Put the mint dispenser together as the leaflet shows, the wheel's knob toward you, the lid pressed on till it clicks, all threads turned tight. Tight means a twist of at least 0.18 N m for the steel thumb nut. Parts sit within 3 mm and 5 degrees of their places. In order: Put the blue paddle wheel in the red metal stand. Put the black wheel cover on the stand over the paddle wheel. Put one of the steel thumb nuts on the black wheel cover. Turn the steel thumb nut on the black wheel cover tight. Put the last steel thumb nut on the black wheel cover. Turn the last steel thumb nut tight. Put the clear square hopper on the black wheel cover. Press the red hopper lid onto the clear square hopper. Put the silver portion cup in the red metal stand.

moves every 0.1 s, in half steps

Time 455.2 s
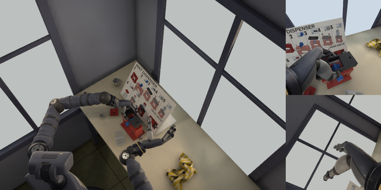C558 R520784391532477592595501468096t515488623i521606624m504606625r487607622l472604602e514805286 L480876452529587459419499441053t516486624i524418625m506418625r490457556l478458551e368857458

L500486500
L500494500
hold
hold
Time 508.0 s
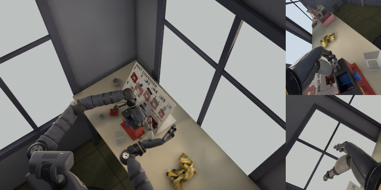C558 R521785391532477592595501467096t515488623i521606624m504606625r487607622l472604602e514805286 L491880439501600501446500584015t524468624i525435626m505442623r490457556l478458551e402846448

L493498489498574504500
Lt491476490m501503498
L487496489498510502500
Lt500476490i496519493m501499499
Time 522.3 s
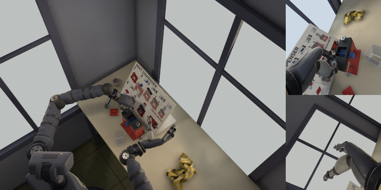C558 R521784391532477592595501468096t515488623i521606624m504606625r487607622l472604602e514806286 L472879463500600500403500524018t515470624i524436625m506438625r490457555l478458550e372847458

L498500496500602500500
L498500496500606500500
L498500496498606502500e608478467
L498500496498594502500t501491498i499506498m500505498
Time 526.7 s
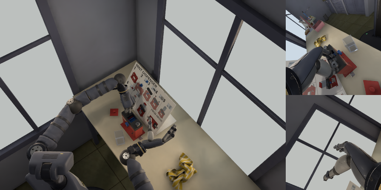C558 R521785391532477592595501468096t515488623i521606624m504606625r487607622l472604602e514805286 L472879462501600500454501589021t514472624i524436625m506437625r490458556l478459551e397845451

L496500500502418502500t500501499i500495500m500495500e403512538
L496500500500398502500t500502499m500495500
L498500498500394500500m500497500
L500500498500398500500t500502500m500498500r500500502l500501501e421486517
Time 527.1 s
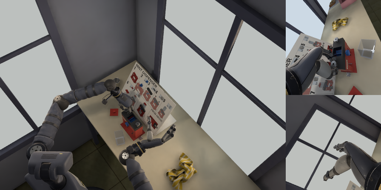C558 R520784391532477592595501468096t515488623i521606624m504606625r487607622l472604602e514805286 L471880462499600500410499544028t514474623i524432625m506432625r490459556l478459551e377847457

L500498498500404498500t501502501i500499501r500501504l501502503
L500498500502408498500l500502505
L500500500502410500500r500501506l500500504
L500500500500408500500l500500502
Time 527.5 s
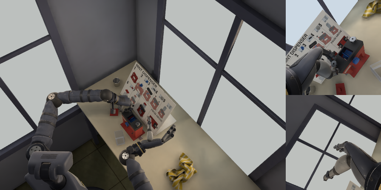C558 R520784391532477592595501468096t515488623i521606624m504606625r487607622l472604602e514805286 L471880462499600500406499467031t515476624i524431626m506431625r490460562l478460556e369842458

L500500498500404498500r500500504l501500502
L502498500500398500500r500500502l500500502
L502498500500394500500r500500502l500500502
L502500500502394502500t500498500i500503500m500501501l500500502e581482479
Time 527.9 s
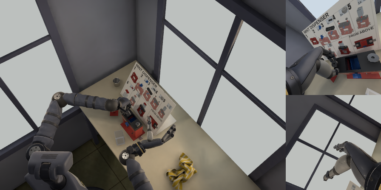C558 R520784391532477592595501468096t515488623i521606624m504606625r487607622l472604602e515805286 L472879462501600499455500411030t515476624i524431626m506431625r490460566l478460558e378838457

L500500500502418502500t500489500i500512500m500510501
L500498498500450502500t500488500i500512500m500511500
L498500498500476502500i500507500m500506500
Lt501497498i499504498m500502498
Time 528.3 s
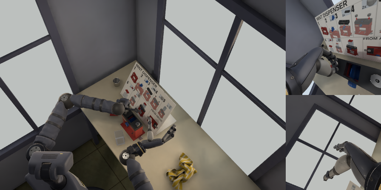C558 R520784391532477592595501468096t515488623i521606624m504606625r487607622l472604602e514805286 L472879462500600500487500401019t514471626i525437627m506437627r490460566l478461559e388836454

Lt502492497i498507497m500504497r500499498l501500499
Lt502486495i497510496m500507496r500500497l501500497
L500500500500502500500t502485496r500500497
L498498500500516500500i498510497r500500497l501500497
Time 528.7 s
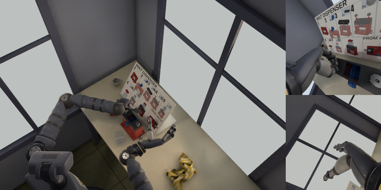C558 R520784391532477592595501468096t515488623i521606624m504606625r487607622l472604602e514805286 L472880462500600500485500401018t515470624i524437626m506437625r490460563l479460557e389837454

L498498498498536500500r500500497
L498500498498564500500r500500497l500500498e443504517
L498500498500592500500t501486496r500500497l500500498
L498500498500604500500
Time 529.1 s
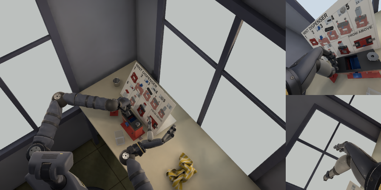C558 R520784391532477592595501468096t515488623i521606624m504606625r487607622l472604602e514805286 L472880463499600500444500417018t515470624i525437626m506437625r490460560l479460554e378838457

L500500498500604500500r500499497l500499498e439518511
L500500498500600498500
L498500498498594498500
L498500498498592498500r500499499l500499498
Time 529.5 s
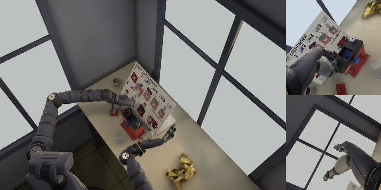C558 R520784391532477592595501468096t515488623i521606624m504606625r487607622l472604602e514806286 L472880463499600500403499477018t515470624i525437626m506437625r490459557l478459552e369842458

L498500498500592500500
L498500498500592500500
L500500498498596500500m499507498r499499499
L498500498498600500500e583506483
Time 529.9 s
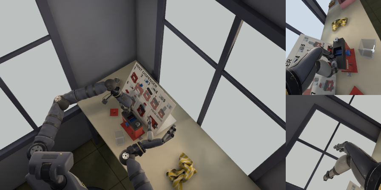C558 R520784391532477592595501468096t515488623i521606624m504606625r487607622l472604602e514806286 L472880463500600500415500553018t514470624i524437626m506437625r490458556l478459551e377848457

L498500498500602500500
L498500498500602500500t502488496m500506498r500499500
L498498496500570500500t501494499i499504499m500503499
L498498496500522500500t501500500i500499500m500499500r500501500
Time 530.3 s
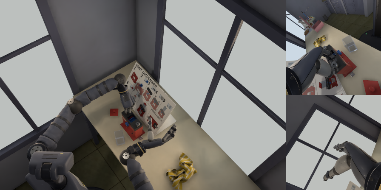C558 R521785391532477592595501468096t515488623i521606624m504606625r487607622l472604602e514805286 L472880462500600500460501591019t514472625i524438626m505438625r490457556l478458551e397846450

L496500500502468500500t501500500i500497500m500497500r500501500e457500520
L496500502502424502500t501501499i500496500m500496500
L496498500500400500500t500502500i500495500m500495500
L498500500500394498500t500505500i500493500m500494500r500501502l500501501
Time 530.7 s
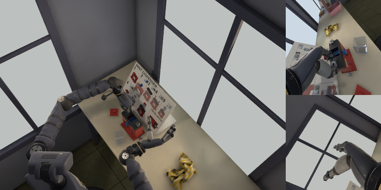C558 R520784391532477592595501468096t515488623i521606624m504606625r487607622l472604602e514805286 L471880463499600500417499556026t514474624i524433626m505432625r490458556l478459551e383847456

L500500500500396498500t500503500i500495500m501495500r500501506l501502505
L502498498500402498500i500498500m501498500l500501504e435474509
L500498496500408498500m501501500l501502504
L500498498500410498500t501500500r500500502l500501504
